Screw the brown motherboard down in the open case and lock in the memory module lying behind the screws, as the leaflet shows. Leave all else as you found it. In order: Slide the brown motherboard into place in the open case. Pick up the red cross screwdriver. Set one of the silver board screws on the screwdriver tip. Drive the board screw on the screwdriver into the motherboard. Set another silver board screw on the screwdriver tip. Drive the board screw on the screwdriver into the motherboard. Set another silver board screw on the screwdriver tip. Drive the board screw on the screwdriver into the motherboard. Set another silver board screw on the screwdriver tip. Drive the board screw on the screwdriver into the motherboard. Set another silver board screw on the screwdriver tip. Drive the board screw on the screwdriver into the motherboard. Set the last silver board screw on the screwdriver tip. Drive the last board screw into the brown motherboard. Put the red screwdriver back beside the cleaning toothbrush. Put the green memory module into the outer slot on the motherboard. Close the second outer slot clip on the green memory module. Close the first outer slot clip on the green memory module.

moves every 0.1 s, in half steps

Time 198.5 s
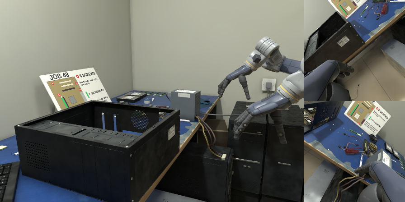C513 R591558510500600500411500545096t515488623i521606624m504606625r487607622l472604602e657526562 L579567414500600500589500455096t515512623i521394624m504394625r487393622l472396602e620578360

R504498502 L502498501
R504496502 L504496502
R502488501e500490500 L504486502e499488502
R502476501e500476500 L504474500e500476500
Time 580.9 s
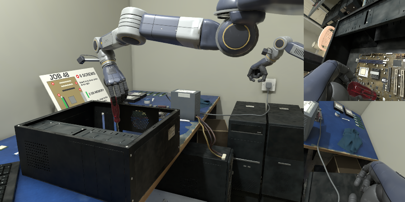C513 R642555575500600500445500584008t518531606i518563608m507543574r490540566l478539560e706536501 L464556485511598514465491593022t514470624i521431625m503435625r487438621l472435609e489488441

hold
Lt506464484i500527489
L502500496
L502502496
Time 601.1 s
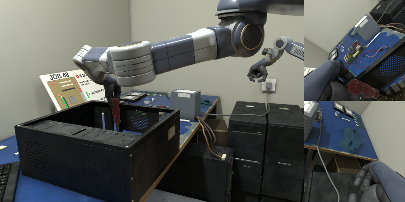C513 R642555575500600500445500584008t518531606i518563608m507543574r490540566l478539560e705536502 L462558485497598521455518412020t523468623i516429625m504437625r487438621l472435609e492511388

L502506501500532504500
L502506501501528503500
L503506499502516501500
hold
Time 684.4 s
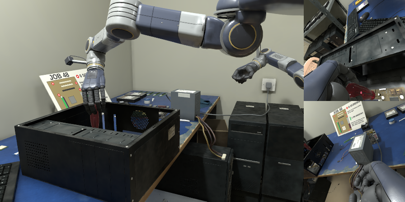C513 R617549560470549418414522545007t517531606i518563608m506544574r490540566l479539559e676540519 L449557456507600503501497600023t515471624i521434625m503433625r487438621l472435609e486484418

hold
L501498498
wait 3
L501498498
L500498500
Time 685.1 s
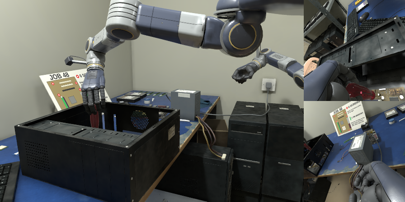C513 R617549560470549418414522545007t517531606i518563608m506544574r490540566l479539559e676540519 L449557456507600503501497600023t515471624i521434625m503433625r487438621l472435609e486484418

L500500500
L501502498
L502502496
L502502496
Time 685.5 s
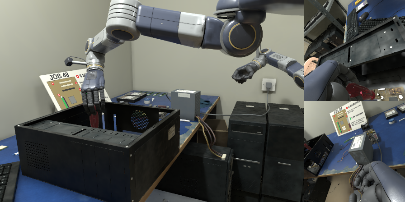C513 R617549560470549418414522545007t517531606i518563608m506544574r490540566l479539559e676540519 L449557456507600503501497600023t515471624i521434625m503433625r487438621l472435609e486485419

hold
L503498499
hold
hold
L503500499500538500500
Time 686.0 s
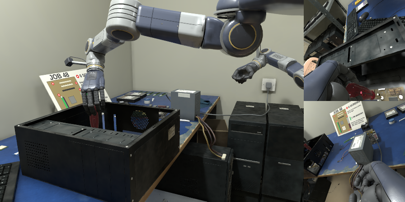C513 R617549560470549418414522545007t517531606i518563608m506544574r490540566l479539559e676540519 L449557456507600503501497600023t515471624i521434625m503433625r487438621l472435609e486485419

L504500500502576501500
L507500499502590501500e504484448
L504500500499590502500e505496444
L502500501499590502500e507500438
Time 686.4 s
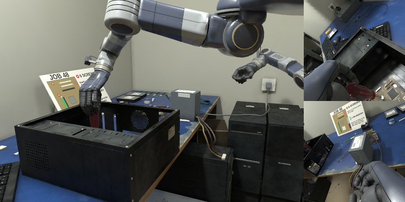C513 R617549560470549418414522545007t517531606i518563608m506544574r490540566l479539559e676540519 L449557456507600498561497580023t515471624i521434625m503433625r487438621l472435609e487481408

L502500501500590500500
L503500499500590500500
L504500497500590500500e524488429
L504500497500590500500
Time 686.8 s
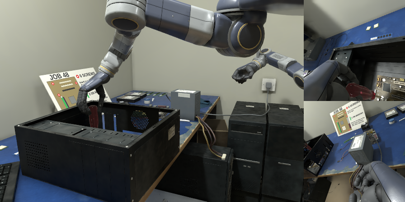C513 R617549560470549418414522545007t517531606i518563608m506544574r490540566l479539559e676540519 L449557456505600494595497530023t515471624i521434625m503433625r487438621l472435609e491479392

L504500497502590501500e533498425
L505500496502588501500
L505500496500582500500e530500446
L502500496501552498500t507462482
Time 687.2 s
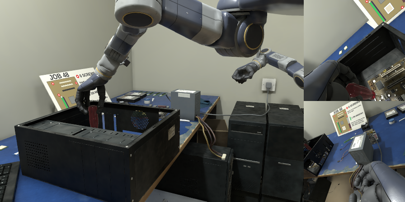C513 R617549560470549418414522545007t517531606i518563608m506544574r490540566l479539559e676540519 L450558456499600492590497456023t515471624i521434625m503433625r487438621l472435609e498479377

L499500497
hold
hold
hold
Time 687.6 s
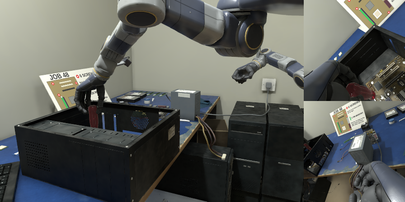C513 R617549560470549418414522545007t517531606i518563608m506544574r490540566l479539559e676540519 L450558456499600493586497449022t517471624i521434625m503433625r487438621l472435609e499479376

Lt503462482m501515494
hold
L501502498
L501504498500506500500
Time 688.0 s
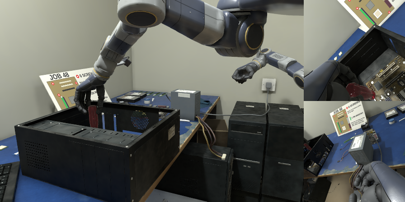C513 R617549560470549418414522545007t517531606i518563608m506544574r490540566l479539559e676540519 L450558456500600493586497450022t517471624i521434625m503433625r487438621l472435609e499479376

L504504497500528500500
L502502496500548500500
L500502496500554500500e509524478
L500502496502556501500
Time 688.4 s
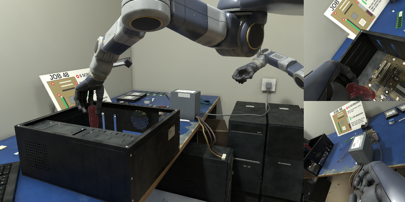C513 R617549560470549418414522545007t517531606i518563608m506544574r490540566l479539559e676540519 L450558456498600493571497430022t517471624i521434625m503433625r487438621l472435609e501482372

L502502496502558501500
L502502496500558500500
L502502496500558500500e496552498
L502502496500552500500t502462482i499523491m502515494
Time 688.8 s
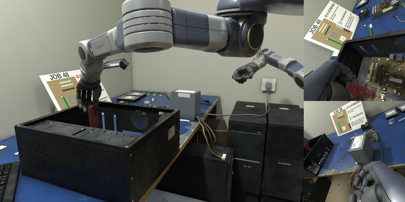C513 R617549560470549418414522545007t517531606i518563608m506544574r490540566l479539559e676540519 L450558456495600495530497405022t518471624i521434625m503434625r487438621l472435609e501494369

L503502499500532500500
hold
hold
L501502498500504500500
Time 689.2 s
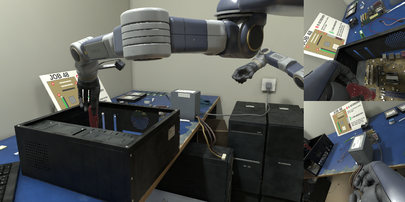C513 R617549560470549418414522545007t517531606i518563608m506544574r490540566l479539559e676540519 L450558456494600496517497401022t518471624i520434625m504434625r487438621l472435609e501497369

L502502496500518500500t499462482
L502504496500532500500
L501504498500540500500
L501504498500542500500e482514527
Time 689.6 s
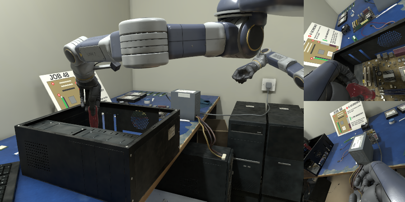C513 R617549560470549418414522545007t517531606i518563608m506544574r490540566l479539559e676540519 L450558455493600497497497400022t518471624i520434625m504434625r487438621l472435609e499501372

L501504498500542500500
L502504496500542500500
L502502496500542500500
L501504498498540499500t497462482
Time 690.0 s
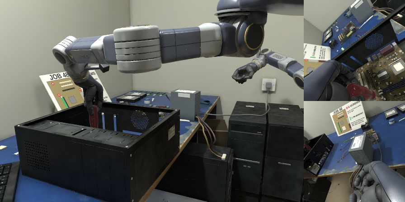C513 R617549560470549418414522545007t517531606i518563608m506544574r490540566l479539559e676540519 L450558455492600500467497406022t519471624i520433625m504434625r487438621l472435609e496503377

L503504499498526499500
L503502499500510500500
Lt495462482
hold
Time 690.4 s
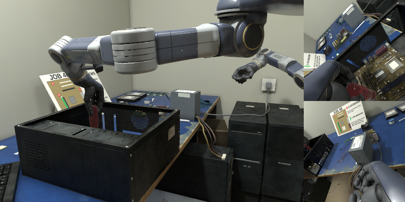C513 R617549560470549418414522545007t517531606i518563608m506544574r490540566l479539559e676540519 L450558455493600500458497409022t519471624i520433625m504434625r487438621l472435609e494504380

L502504496500504500500
L501504498500518500500t494462482
L503504499500532500500e484498530
L503504499500538500500
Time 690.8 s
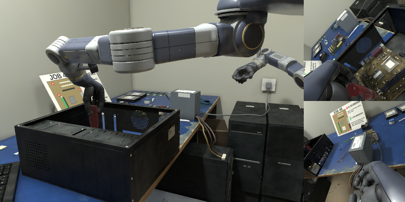C513 R617548560470549418414522545007t517531606i518563608m506544574r490540566l479539559e676540519 L450558455493600502445497417022t519471624i519433625m504434625r487438621l472435609e493504382

L501504498500540500500t493462482
L501504498500540500500
L501504498498540499500
L501504498497540501500t492462482e483490545
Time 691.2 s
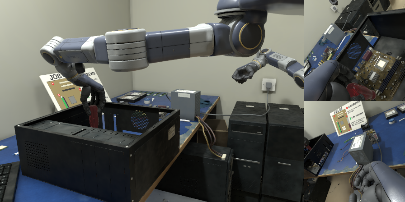C513 R617549560470549418414522545007t517531606i518563608m506544574r490540566l479539559e676540519 L450558455493600503426497432022t519471624i519433625m504434625r487438621l472435609e489504390

L501504498499540502500
L502504496500540500500
L501504498500538500500
L501504498500524500500
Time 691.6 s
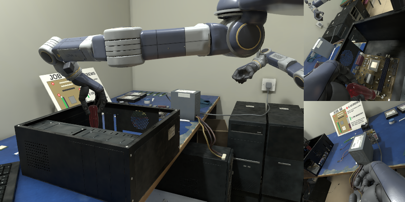C513 R617549560470549418414522545007t517531606i518563608m506544574r490540566l479539559e676540519 L450558455494600505410497456022t519471624i519433625m503434625r487438621l472435609e487502398

hold
hold
hold
Le500516509
Le498528512
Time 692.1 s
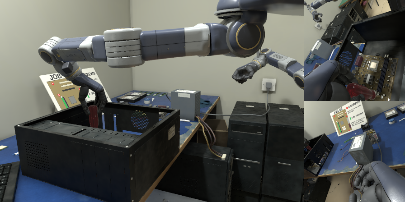C513 R617548560470549418414522545007t517531606i518563608m506544574r490540566l479539559e676540519 L450558455494600505410497457022t519471624i519433625m503434625r487438621l472435609e487503399

Lt491462481e500534513
Le502538514
Le501538519
Le501534521
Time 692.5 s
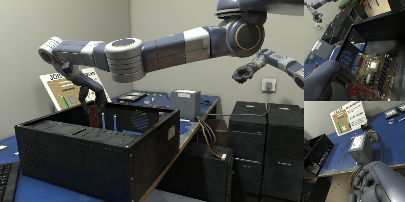C513 R617549560470549418414522545007t517531606i518563608m506544574r490540566l479539559e676540519 L450558455494600505410497457022t519471624i519433625m503434625r487438621l472435609e487511400

Le504538522
R501500503503500499500 L503504499498502499500
R500500509508500497500 L503502499498494499500
R500502513512498495500 L504502497499486502500
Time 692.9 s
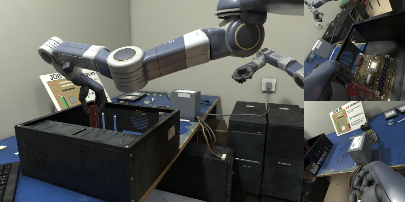C513 R617549561470551420414522546007t517531606i518563608m506544574r490540566l479539559e676539520 L450558455494600505411497454022t519471624i519433625m503434625r487438621l472435609e488516402

R499502515514498494500 L504500497500484500500
R499502520519498494500 L502498496500484500500
R500504527522498493500 L503498499500486500500
R499504529523498491500 L503494499500490500500
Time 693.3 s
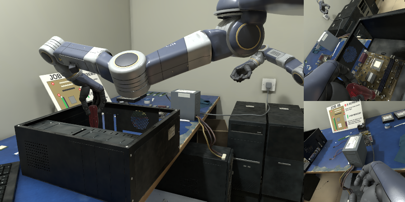C513 R617550566474563427414520547007t517531606i518563608m506544574r490540566l479539559e675536522 L450558455494600504419497442022t518471624i519433625m503434625r487438621l472435609e490519398

R499504531526498489500 L503490499
R500506534528498490500 L503482499500492500500t496462482i501522492
R499506533530498491500 L503466499500476500500t506465485i501519493m501519493r501505499
R499506531530498491500 L503456499500456500500t513466486i500514494m500520492r501507498e510500467
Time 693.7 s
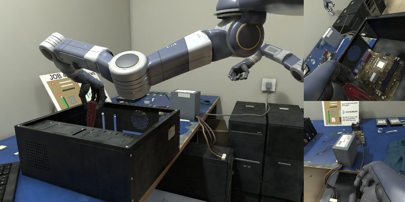C513 R616552575481579441415517550007t517531606i518563608m506544574r490540566l479539559e674532524 L450554455493600503425497433017t497468620i522442623m506429626r487434622l472435609e490519396

R499504531529498488500 L504454500500438500500t517467487i499509496r501509497e517506455
R500506534529498488500 L504456500500430500500t519467487i498507497e522512453
R499508533530498491500 L504458500502428501500t519467487
R499508533530498491500 L504458502502426501500t517465486i498511496r501506498
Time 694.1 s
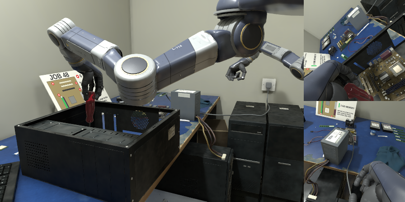C513 R616554583489591460415513551007t517531606i518563608m506544574r490540566l479539559e674530526 L450544455492600499468496405021t505470622i522438624m505430626r487439621l472435609e495521386

R499508533528498490500 L504458502501426498500t515463484i498514495r500503499
R499508533528498490500 L504458502501426498500t513463483i498516494r500500501
R499508533531498489500 L504458500500426500500
R499508533528498490500 L503456499500426500500
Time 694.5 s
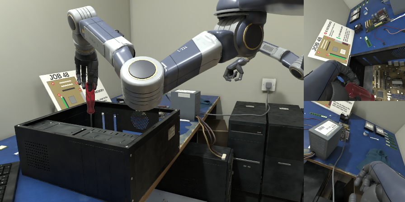C513 R616557592498598481415508552007t517531606i518563608m506544574r490540566l479539559e674530526 L450535456494600495524497403022t511470623i523436625m504431626r487440621l472435609e498521380

R501508532527498492500e504496500 L502454501502426501500t509464483r500497500
R500508530527498492500 L508450497505428503500
R501508528525498491500 L523442487511430508500
R499508524523498491500 L542436477520436517500t509464483r501504499
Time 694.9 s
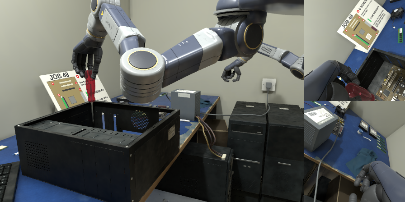C513 R615559600505600500415504552007t517531606i518563608m506544574r490540566l479539559e674530526 L452524455494600496572502430022t512470623i523436625m504431626r487437621l472435609e498516378

R500506522520498492500 L561434469530446529500e525520474
R501504519519498494500 L571444485528466528500e515534497
R501504516516500495500 L569468527517494515500t509464483i498518493r500499500
R501506516514500494500 L560490558504514505500
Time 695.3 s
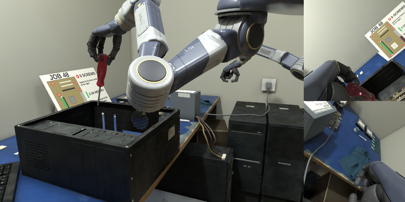C513 R615560605510598514414502551007t517531606i518563608m506544574r490540566l479539559e674531525 L465513454475596511584528453022t513470624i523436625m504431626r488442621l472435609e501521376

R499506515513498496500 L548500563500520500500
R498504512511498497500 L539502552500518500500t508463483r500501500
R501500507508500497500 L530500534500514500500
R504500502505500498500 L520498517501510498500e492490511
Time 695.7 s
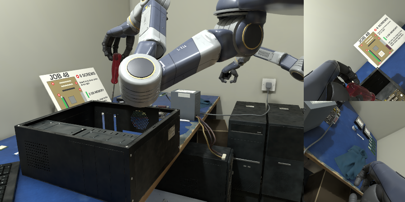C513 R615561609513597522414500551007t517531606i518563608m506544574r490540566l479539559e674532525 L473513466476596514577528443022t516470624i523435625m504432626r488441621l472435609e496520383

L511496506t506464483m500517492r500499500
R501498498
L501500498500500500500
L500500500i497520492r500501500
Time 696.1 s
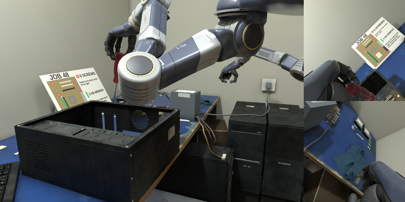C513 R615561609514596523414500551007t517531606i518563608m506544574r490540566l479539559e674532525 L474513467477596515576528441021t518470624i523435625m503433625r488440621l472435609e496519383

hold
Lt504463482i497521492 B500500501
Lm502516493r500499500 B498497509
B494492523
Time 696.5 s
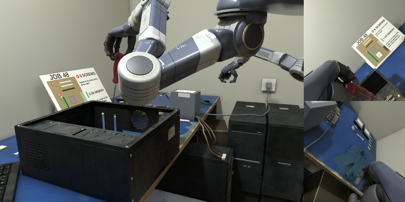C513 R613561609514596523413500550007t517531606i518563608m506544574r490540566l479539559e673532525 L474513466477596515577528442021t518470624i521434625m502433625r488441621l472435609e497519382

B491488533
Lt503463482r500501500 B492489529
B496495515
B500499508
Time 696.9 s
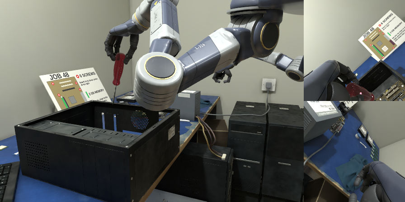C513 R605560606511596525410500543007t517531606i518563608m506544574r490540566l479539559e670532528 L477512453475596513581528448021t517470624i521434625m503433625r488441621l472435609e505519371

Lt503463482r500499500 B501501513
B500501525
R500496496 B500500536
Lt502463482r500501500 B500499545
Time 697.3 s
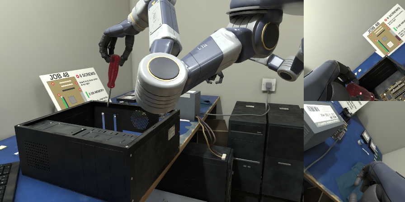C513 R589561606510596525407500536007t517531606i518563608m506544574r490540566l479539559e662532532 L473513444475596511585527454021t517470624i521434625m503433625r488440621l472435609e508519363

B500500553
B499500561
Lr500499500 B499500567
B500500572
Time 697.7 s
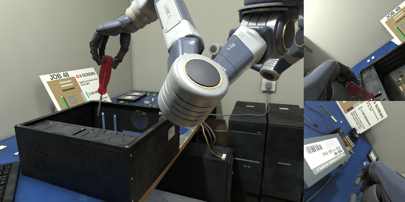C513 R557561596505596526402500518007t517531606i518563608m506544574r490540566l479539559e641532537 L472513416473596506591528470022t516470624i521434625m503433625r488441621l472435609e521519344

B500500575
R504498497502500501500 L504498497r500501500 B500499577
B500499577
B500500576
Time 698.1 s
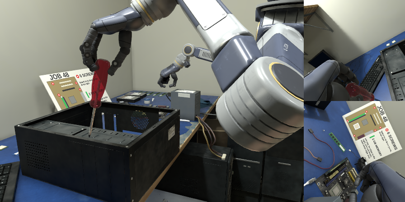C513 R517561576498596528400500495007t517531606i518563608m506544574r490540566l479539559e613532539 L477513381472596500596528493022t516470624i521434625m503432625r488441621l472435609e542519322

Lt502463483m502517493r500499500 B499500573
B499500569
B500500564
Lm503518492r500501500 B500500557
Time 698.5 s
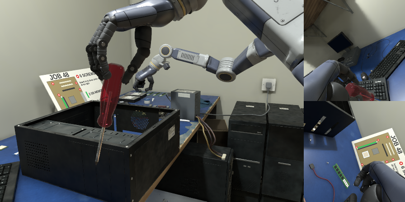C513 R486561550492596527404500473007t517531606i518563608m506544574r490540566l479539559e588532534 L489513351473596494595528514022t514470624i521435625m502432625r488440621l472435609e565519307

B500500549
B500500540
Lt505464483i499519492m501518492r500499500 B500500531
B500500521
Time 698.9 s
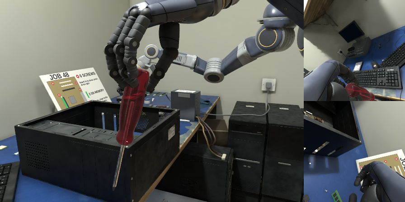C513 R470561532489596525408500461007t517531606i518563608m506544574r490540566l479539559e573532529 L499513334474596491593528526022t513470624i522435624m505431626r488441621l472435609e580519301

B500500510
Lt507463483i498519493r500501500
hold
hold
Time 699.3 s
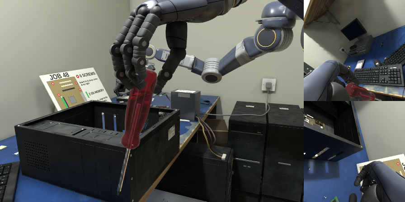C513 R468561529489596525409500460007t517531606i518563608m506544574r490540566l479539559e571532528 L501513332474596490592528527022t513470624i522435624m505431626r488441621l472435609e582519300

Lt508463482r500499500
hold
hold
R501518503 Lr500501500
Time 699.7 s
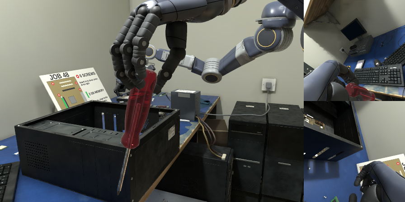C513 R468561529489596525409500460007t517531606i518563608m506544574r490540566l479539559e571532528 L501513332474596490592528527022t514470624i522435624m505432625r488440621l472435609e582519300

R498538504
R497556505
R495568506 Lr500499500
R494572508500502500500
